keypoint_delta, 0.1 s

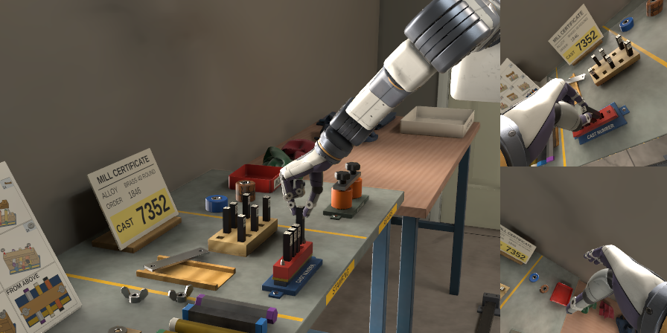R 9 38 1841, 0 100 0, -91 0 40, 96, tips 15 -12 123, 21 106 124, 4 106 125, -13 107 122, -28 104 102. L 99 477 1401, -2 100 1, 93 2 -38, 2, tips 15 -35 124, 16 -58 125, 7 -45 63, -10 -43 56, -22 -42 51. Camera 1460, 0 27 96, 100 0 0

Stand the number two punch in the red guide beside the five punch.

R500500500 L500503501496500502504500498t501486496i502513495m500501500r500501500l501501500
